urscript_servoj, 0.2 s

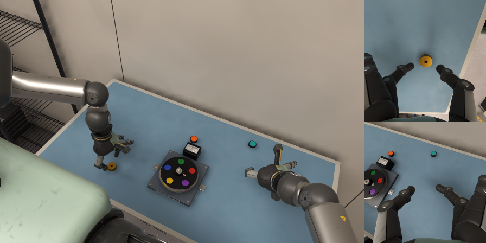R joints 15 75 -27 113 -40 -13 168, 565 -345 164, 60 31 -73, 46 -89 -1, 44, tips 0 -32 145, 23 102 130, 0 30 147, -23 102 129. L joints 66 39 -88 107 -82 -22 154, 438 164 48, 1 0 -100, -100 5 -1, 48, tips 0 33 145, 23 -102 129, 0 -32 147, -23 -102 129. Torso joints 882. Base. Camera 13 -297 929, 61 26 -75, 43 -90 4
servoj([0.2585, 1.3085, -0.4768, 1.9712, -0.7045, -0.2306, 2.9306]) # right
rq_move(166) # right
set_thumb([0.000, -0.032, 0.145]) # right
set_index([0.023, 0.102, 0.130]) # right
set_middle([0.000, 0.030, 0.147]) # right
set_ring([-0.023, 0.102, 0.129]) # right
servoj([1.1457, 0.6722, -1.5298, 1.8730, -1.4395, -0.3918, 2.6835]) # left
rq_move(159) # left
set_thumb([0.000, 0.033, 0.145]) # left
set_index([0.023, -0.102, 0.129]) # left
set_middle([0.000, -0.032, 0.147]) # left
set_ring([-0.023, -0.102, 0.129]) # left
set_torso([0.882])
set_base([0.000, 0.000, 0.0000])

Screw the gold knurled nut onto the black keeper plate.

set_index([0.023, 0.103, 0.129]) # right
set_ring([-0.023, 0.103, 0.129]) # right
servoj([1.1692, 0.6661, -1.6197, 1.8388, -1.3512, -0.3902, 2.6529]) # left
rq_move(170) # left
set_thumb([0.000, 0.030, 0.145]) # left
set_index([0.023, -0.102, 0.130]) # left
set_middle([0.000, -0.028, 0.147]) # left
set_base([0.000, 0.000, 0.0003])
